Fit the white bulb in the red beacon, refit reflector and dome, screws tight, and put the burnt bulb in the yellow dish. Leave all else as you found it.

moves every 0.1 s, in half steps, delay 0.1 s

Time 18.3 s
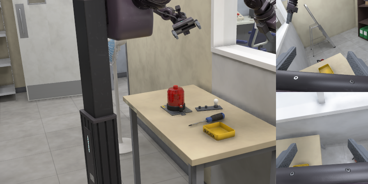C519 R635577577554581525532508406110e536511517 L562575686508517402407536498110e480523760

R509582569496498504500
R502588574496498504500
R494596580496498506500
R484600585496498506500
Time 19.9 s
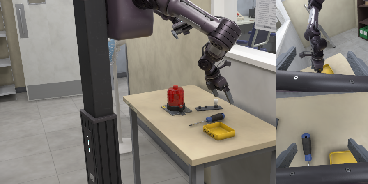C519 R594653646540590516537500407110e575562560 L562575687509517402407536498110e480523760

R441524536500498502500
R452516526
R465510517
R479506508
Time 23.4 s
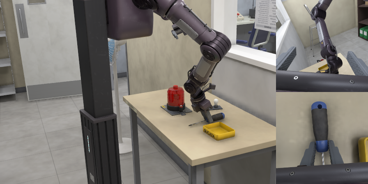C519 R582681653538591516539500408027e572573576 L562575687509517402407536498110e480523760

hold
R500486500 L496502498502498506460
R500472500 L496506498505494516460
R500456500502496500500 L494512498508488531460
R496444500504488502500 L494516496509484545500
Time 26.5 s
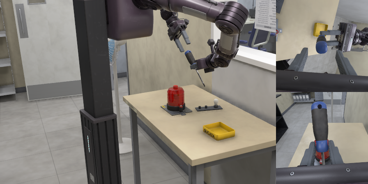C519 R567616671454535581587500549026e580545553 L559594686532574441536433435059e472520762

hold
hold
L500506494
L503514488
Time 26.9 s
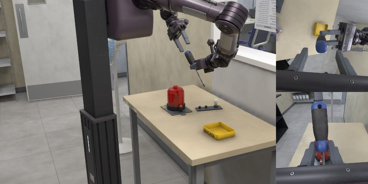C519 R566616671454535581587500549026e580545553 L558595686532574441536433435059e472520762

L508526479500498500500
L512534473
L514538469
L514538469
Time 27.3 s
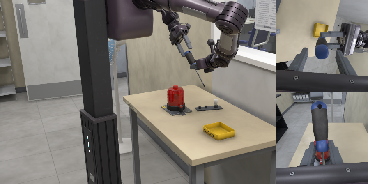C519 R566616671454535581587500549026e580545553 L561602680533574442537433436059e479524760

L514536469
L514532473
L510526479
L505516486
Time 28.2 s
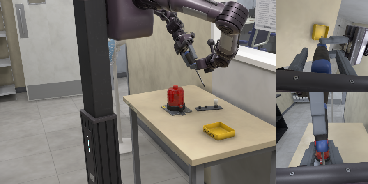C519 R566616671454535581587500549026e580545553 L565611673533574442537433436059e488529758

L496500500500500500460
hold
L498498500
L498498500500500500460
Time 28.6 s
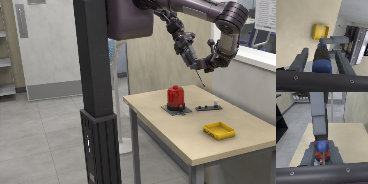C519 R566616671454535581587500549026e580545553 L565611673533574442537433436043e488529758

L498498500500500498464
hold
L498498500500500500500
hold
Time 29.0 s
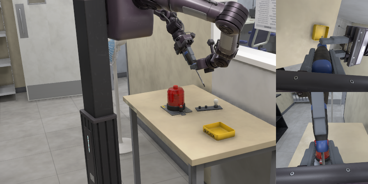C519 R566616671454535581587500549026e580545553 L565611674533574442537433435029e488529758

hold
hold
hold
R496500500500500500529
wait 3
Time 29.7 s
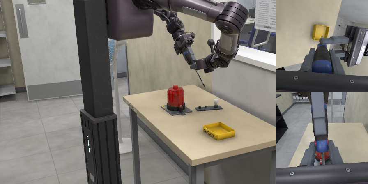C519 R566616671454535582587500549034e580545553 L565611674533574442537433435029e488529758

hold
hold
R500496496
R505492486
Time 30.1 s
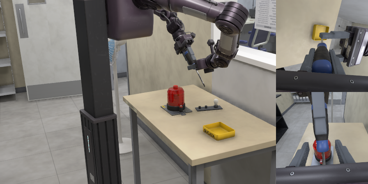C519 R566616671454535581587500549055e580545553 L565611674533574442537433435029e488529758

R514486471
R523478456
R528480448494504500500 L496500498502502498500
R532488446484512501500 L496504498508508495500
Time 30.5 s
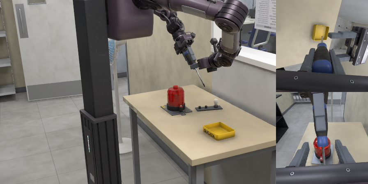C519 R570613665454535581587500549055e578542548 L565611674533574442537433435029e488529758

R532504450474524502500 L494510500517520489500e521486494
R533520456466534503500 L494514502525534484500e533476488
R533532460462540505500 L494516504532546478500
R533540462462542505500 L492518503538554477500
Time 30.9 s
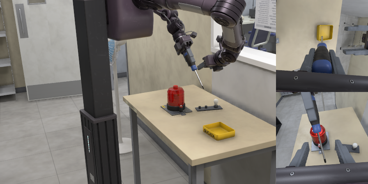C519 R578615653470553580595511528055e572535538 L565614673530580448516442420029e494525755

R533544464464546503500 L492518501538558479500
R531544466466548501500 L492516501538560481500
R531544466468548500500 L492514503535560483500
R531546466470550498500 L492512503535562485500e553460460
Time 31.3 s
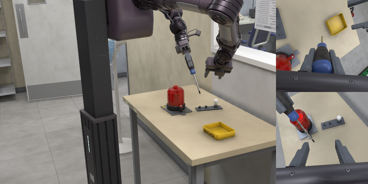C519 R586625645495573568598517489055e570534536 L563618674522589460469468410029e505519749

R529548464472552498500 L492512503533564488500
R533548462476554496500 L492514503531566490500
R533548460479552492500 L492514505531566492500
R533546460483548491500 L492514505528568496500
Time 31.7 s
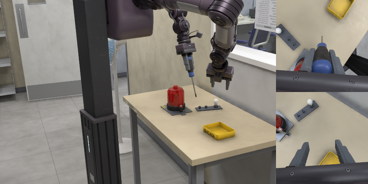C519 R593635638517584552588511454055e571536538 L562621674515595473431490428029e513513742

R527538464486538493500 L494514504526568498500
R518526473492524495500 L492514503526568500500
R509512487496512496500 L492516503524566504500
R500504494 L494516504520560505500
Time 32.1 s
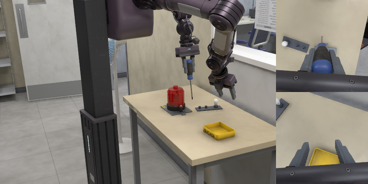C519 R600644630535587535570501429055e572540540 L561625675505599490402503478029e525506726

L494514504516548505500
L496510504510532503500
L496504504504518502500e510494477
L496500502
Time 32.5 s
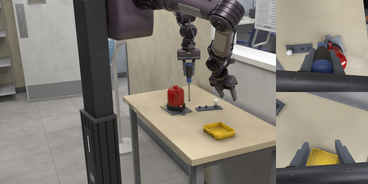C519 R600644629536587535570500428055e572540540 L561628676500600500401500511029e529505718

hold
hold
hold
L489496509500504500500e495502510
Re506496504 L480494521500510500500e488502525
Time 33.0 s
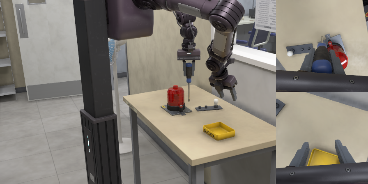C519 R600644630536587535570500429055e572540540 L561628676500600500401500512029e529505718

L467496538500524498500e479506543
L456504551500538498500e470514558
L460522547500538500500e474534554
L474536530500530500500e488542531
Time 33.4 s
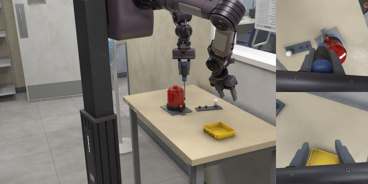C519 R600644630536587535570500429055e573540541 L554629685500600500406500533029e522508730

L487534513502516500500e499538512
L496524502e502528504
L498512500
L498502500
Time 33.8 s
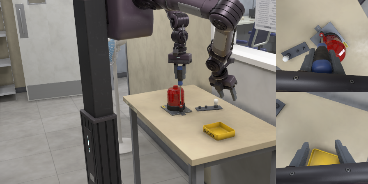C519 R600644629536587535570500429055e572540540 L551636687500600501410500543029e522514732

hold
hold
hold
hold
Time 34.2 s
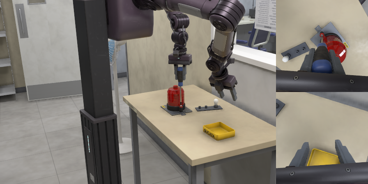C519 R600644630536587535570500429055e573540541 L551636688500600501410500543029e522514732

L498502500
L498506500
L498510500
L496512500500494500500
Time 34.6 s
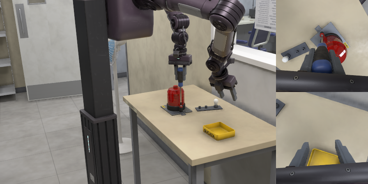C519 R600644629536587535570500429055e573540540 L552637687500600501410500543029e523515732

L496508500500454500500e486544523
L496506502500410498500
L498508504498390498500
L498508504498386500500
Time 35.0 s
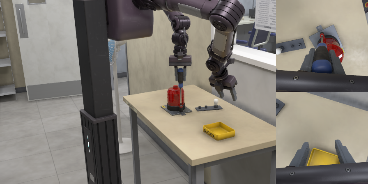C519 R600644629536587535570500429055e573540541 L552637687500600501400500499029e519523736

L498506502498386498500
L496504502500388498500
L496504502500388498500
L498504502498388498500
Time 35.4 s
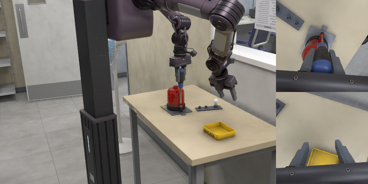C519 R600644629536587535570500429055e573540541 L552638687500600501435500424029e516531740

L498504502498386498500e485530507
L498504502500386500500e494518502
L498504502500388500500
L496504500500388498500
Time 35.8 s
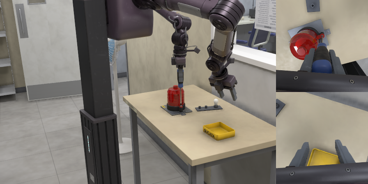C519 R600644630536587535570500429055e573540541 L552638688500600500505500400029e514535741

L496504500500388498500
L498504502500388498500e488526503
L498504502500386498500
L498504502500386498500e492518499
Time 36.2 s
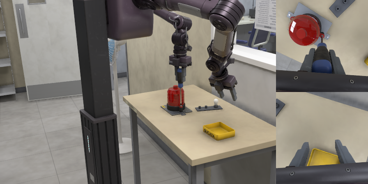C519 R600644629536587535570500429055e573540541 L551638687500600500585500447029e510542742

L498504502500386498500e500500500
L498504502500388498500e500500500
L498504502500388498500e502500498
L498504502500386498500e500502500
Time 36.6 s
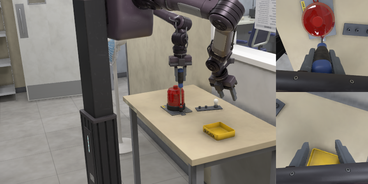C519 R600644629536587535570500429055e573540541 L551638687500600500598500519029e510543742

L498504502500386498500e502500498
L498504502500396498500e500500500
L498504502500434498500
hold
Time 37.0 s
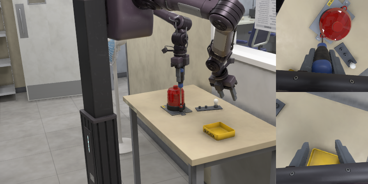C519 R600644629536587535570500429055e573540541 L551638687500600500552500585029e510542742

hold
hold
L498496502e504490500
L498488502500508500500e508478501
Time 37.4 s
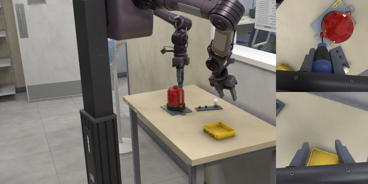C519 R600644629536587535570500429055e573540541 L551638687500600500543500590029e510542742

L498488502500546500500e514464499
L496494500500590500500e519462493
L496496500500608500500
L498498500500610500500
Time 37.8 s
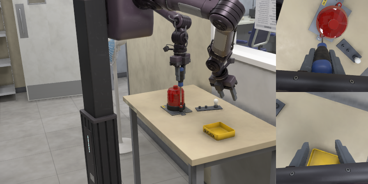C519 R600644629536587535570500429055e573540541 L551636687500600500579500561029e513536742

L498500502500612500500
L498498502500612500500
L496498502500612500500
L498498500500610500500
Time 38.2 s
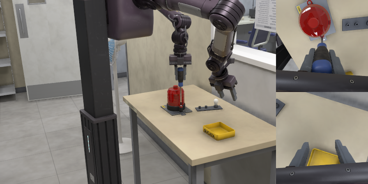C519 R600644629536587535570500429055e573540541 L552636688500600500598500481029e515531740

L498498500500612500500
L496498500500612500500e515464487
L498498500498610500500
L498498500500612500500
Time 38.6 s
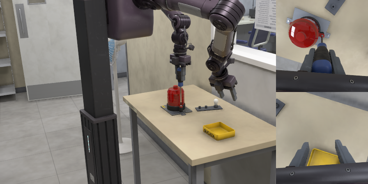C519 R600644629536587535570500429055e573540541 L552636687500600500550501413029e518524738

L498498502500612500500e507488492
L498498502500610500500e502498498
L496498502500610500500e500504500
L496500502500612500500e502496498
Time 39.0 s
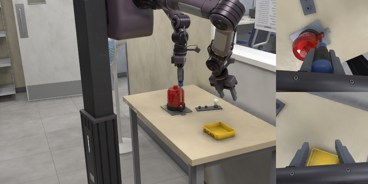C519 R600644629536587535570500429055e573540541 L552636687500600501467501406029e520520736

L496500500500612500500e502500498
L498498500500612500500e500506500
L498498500500612500500e500502500
L498496500498612500500e500500500
